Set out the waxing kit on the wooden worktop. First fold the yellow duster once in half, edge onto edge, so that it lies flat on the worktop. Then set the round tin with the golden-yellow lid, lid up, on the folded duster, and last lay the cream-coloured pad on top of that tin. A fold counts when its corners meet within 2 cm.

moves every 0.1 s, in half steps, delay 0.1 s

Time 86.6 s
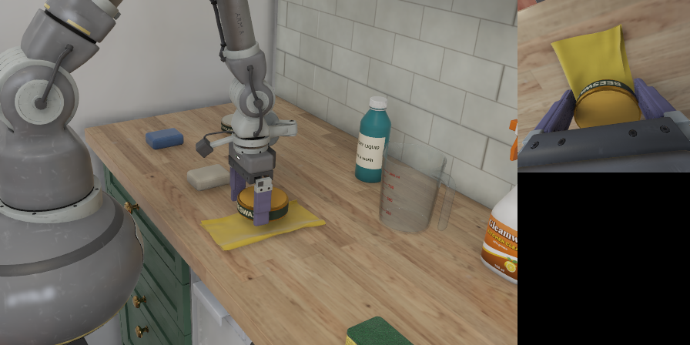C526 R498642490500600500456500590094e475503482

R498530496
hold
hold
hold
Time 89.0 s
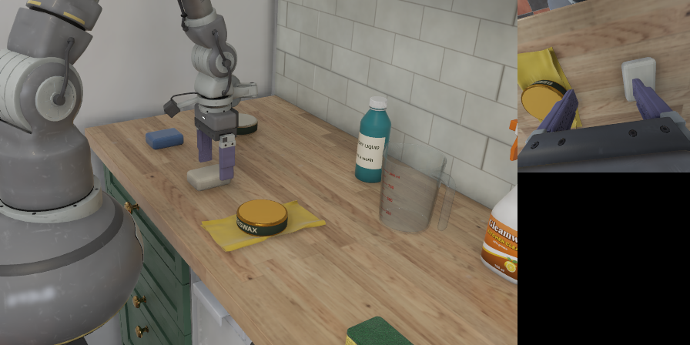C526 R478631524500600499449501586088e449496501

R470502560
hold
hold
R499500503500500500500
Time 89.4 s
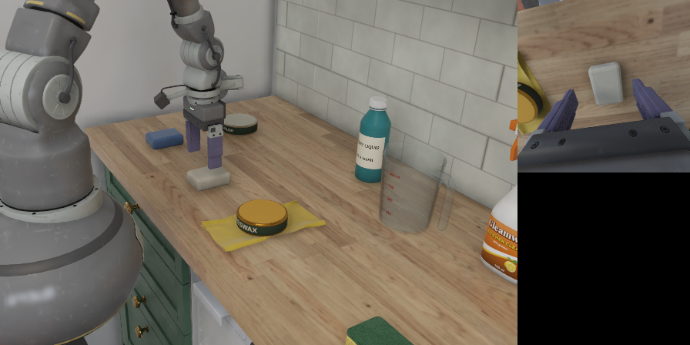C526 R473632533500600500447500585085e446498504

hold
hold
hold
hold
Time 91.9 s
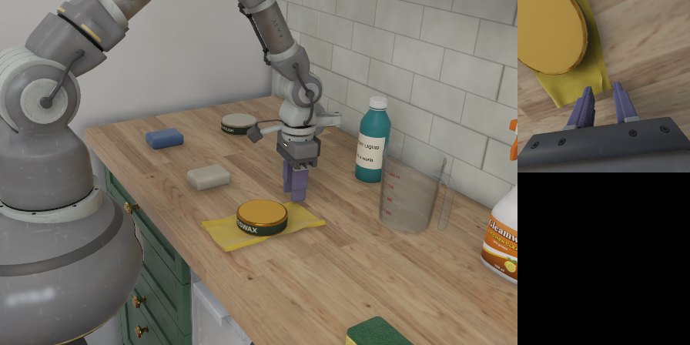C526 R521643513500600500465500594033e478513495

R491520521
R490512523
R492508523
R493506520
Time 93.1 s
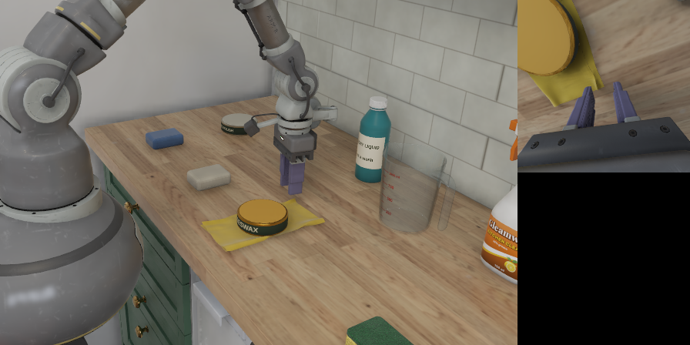C526 R520639517500600500465500594033e474511497

hold
hold
hold
R476496510500498500507
R447494519500494500520
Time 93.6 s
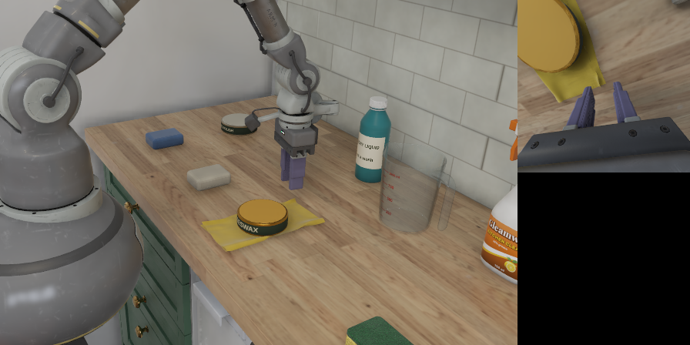C526 R520637516500600500465500594033e474510497

R408488534500490500500
R376484545500486500535
R353482552500482500500
R340480557500480500524
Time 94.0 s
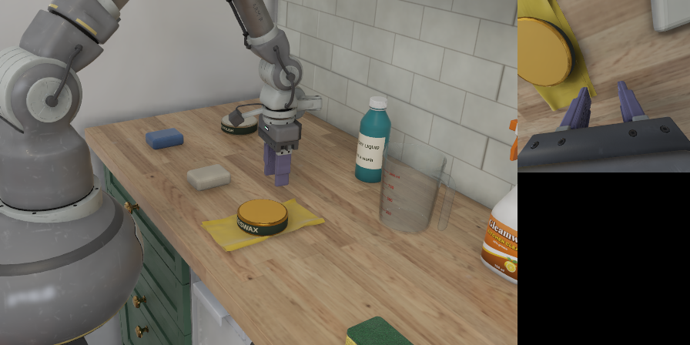C526 R509636520500600500461500592056e468507499

R340480557500480500500
R347480554501482502506
R373484544501484502500
R402488534501488502500
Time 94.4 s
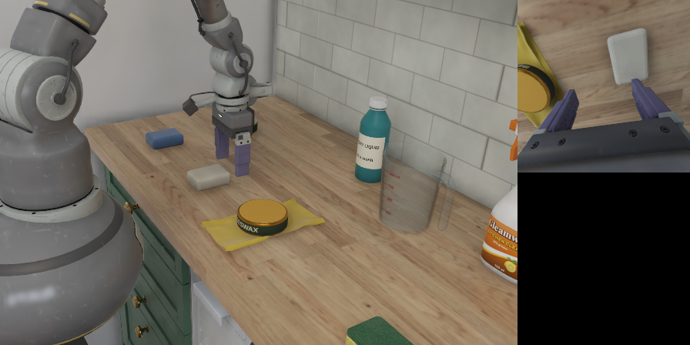C526 R483633530501600500451500587086e451499504

R439492521
hold
hold
hold
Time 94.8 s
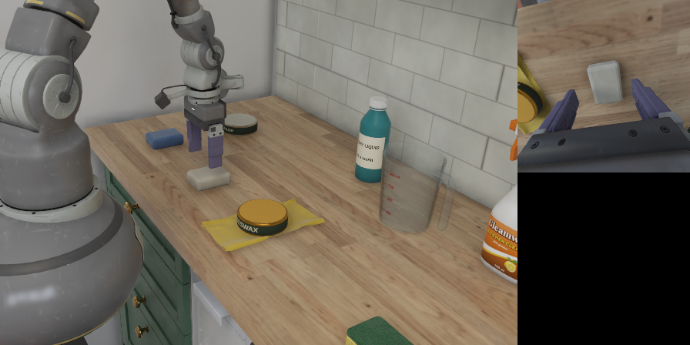C526 R473632533501600500447500585086e446498505

hold
R506520504
R512540508
R515558509
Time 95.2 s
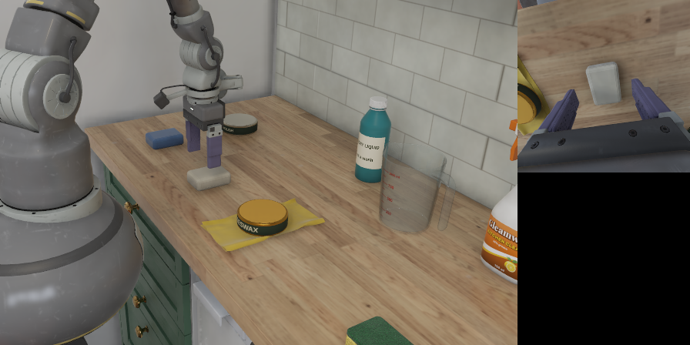C526 R473633534500600500447500585086e447499506

R512566508
R506564504
R503558501
R500540500500498500500
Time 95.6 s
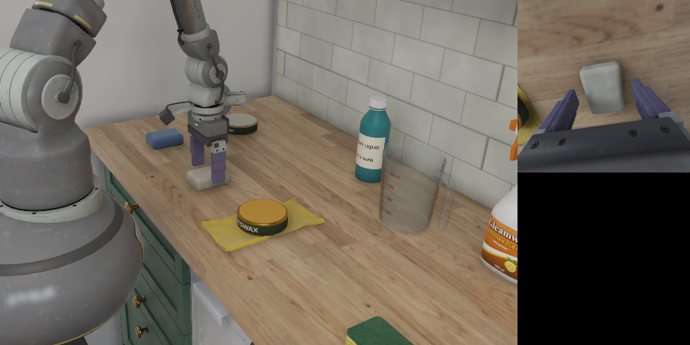C526 R475642535500600500447500585086e452505510

hold
hold
R500502500500500500460
R500500500500500500460
R500500500500500500460
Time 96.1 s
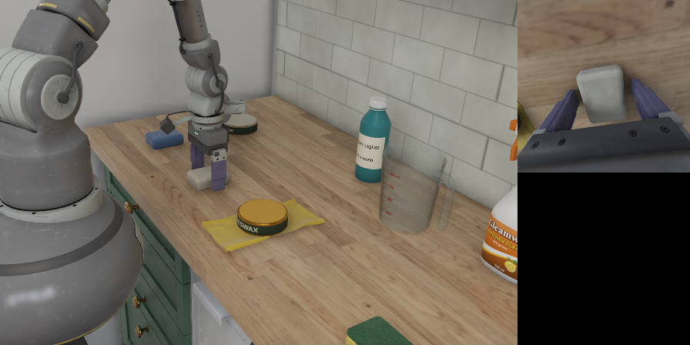C526 R475646535500600500447500585086e454509513

hold
hold
R499500498500500500469
hold
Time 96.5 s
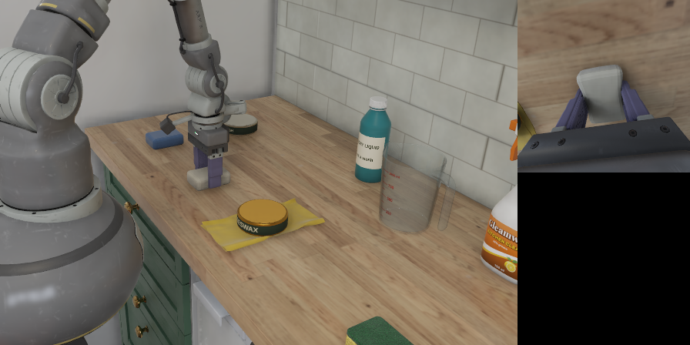C526 R475646535500600500447500584044e454509513

R500500500500500500497
R500496500
R500476500
R500452500
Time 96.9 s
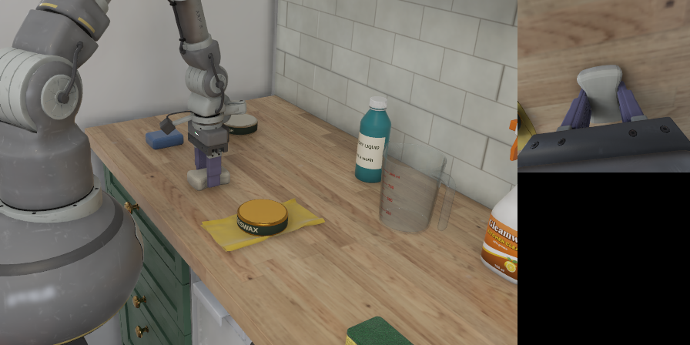C526 R475646535500600500447500584043e454509513

R500436500
R499434498
R499452498
hold
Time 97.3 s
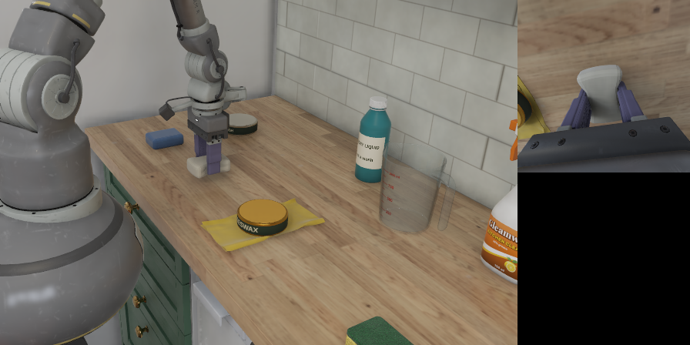C526 R475636535500600500447500584043e449502508

hold
R500496500
hold
hold
R511488485
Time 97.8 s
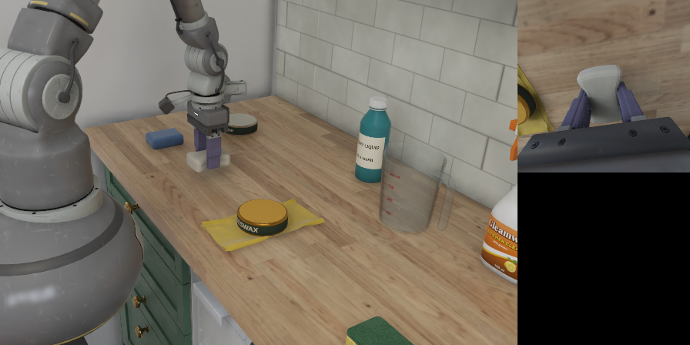C526 R475635535500600500446500584043e449501507

R523476467
R543468437
R561468412
R575478389
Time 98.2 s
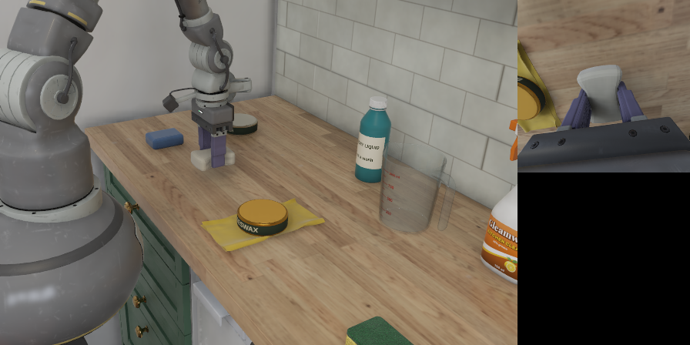C526 R479632530500600500446500584043e450499504

R587486375
R590494368
R590498368
R584506377
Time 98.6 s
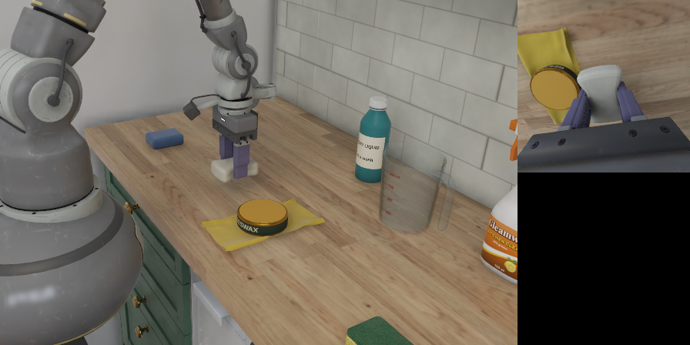C526 R493630509500600500446500584043e460495489

R573516392
R553530420
R536540446
R520542470
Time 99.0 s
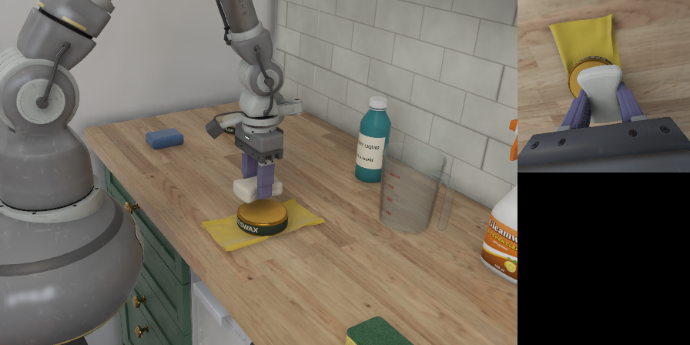C526 R503633494500600500446499584043e469498481

R509538485499500498540
R503526492499502498540
R501514497500500500540
R499506498500500500540
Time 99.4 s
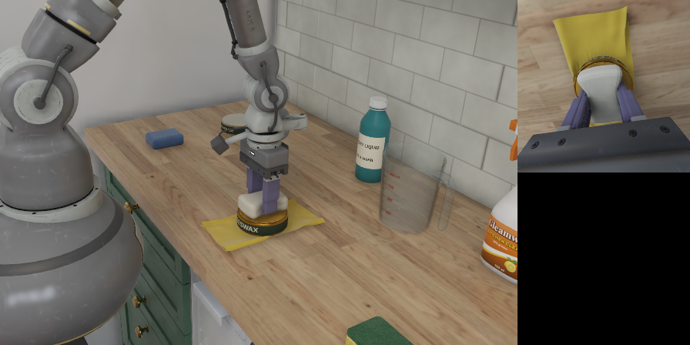C526 R504638493500600500447500585043e474501482

R500500500500500500540
R498500501500500500526
hold
hold
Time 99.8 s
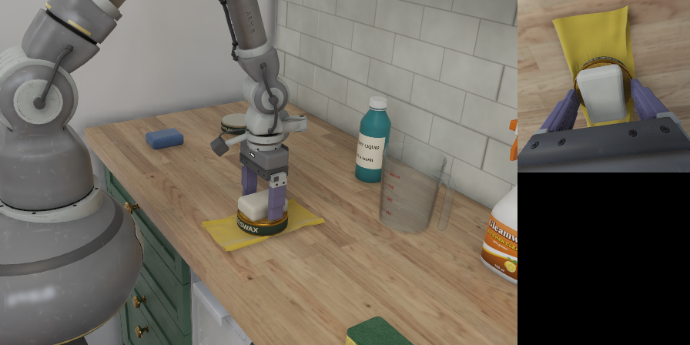C526 R504638493500600500447500585083e474502482

hold
hold
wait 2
R500474500500500500505
R499446498500500500510
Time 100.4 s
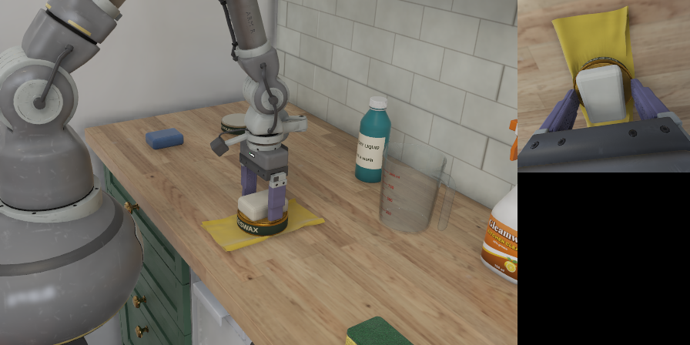C526 R504638493500600500447500585089e474502482

R494416496
R484400492
R465394484
R446394475
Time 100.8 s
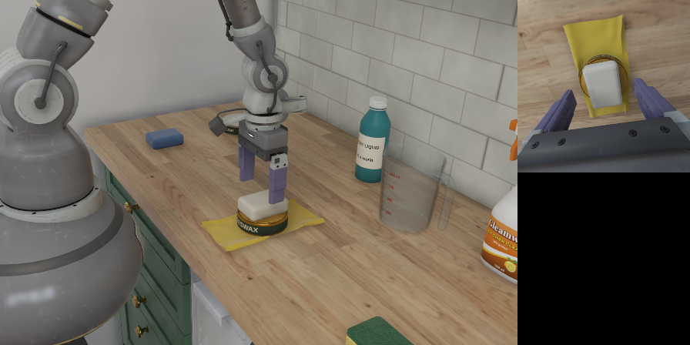C526 R503626492500600500447500585094e466495479

R438408471
R442428474
R460456482
hold
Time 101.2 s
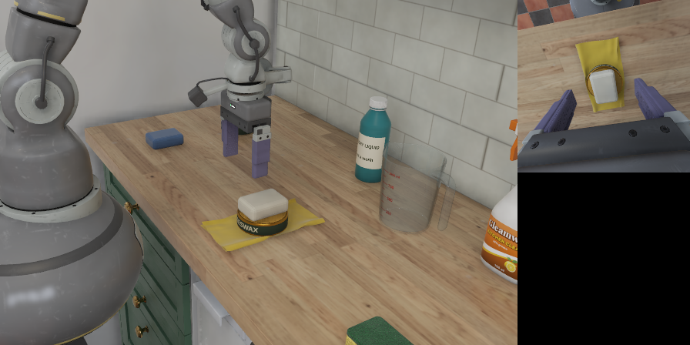C526 R494612488500600500447500585094e449484470

hold
hold
hold
hold
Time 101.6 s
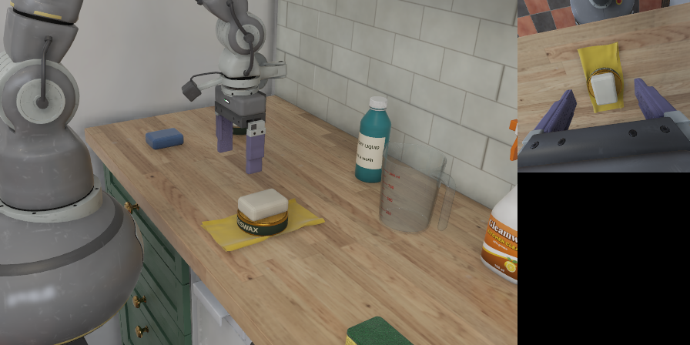C526 R493611487500600500447500585094e448483470

hold
hold
hold
hold
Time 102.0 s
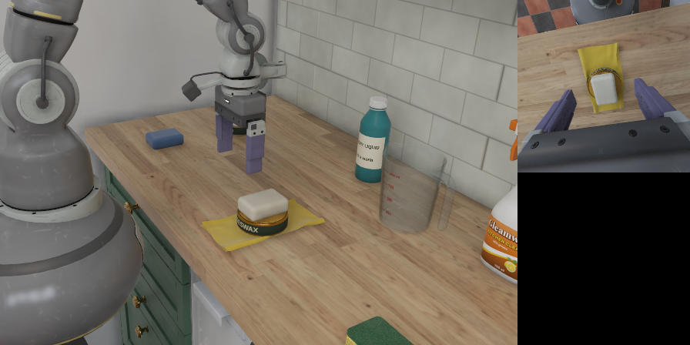C526 R493611487500600500447500585094e448483470

hold
hold
hold
hold
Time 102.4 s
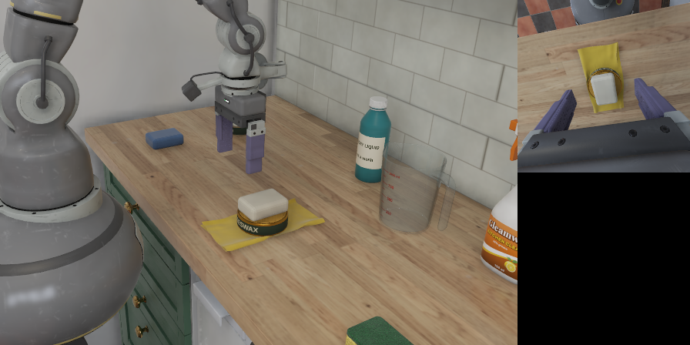C526 R493611487500600500447500585094e448483470

done
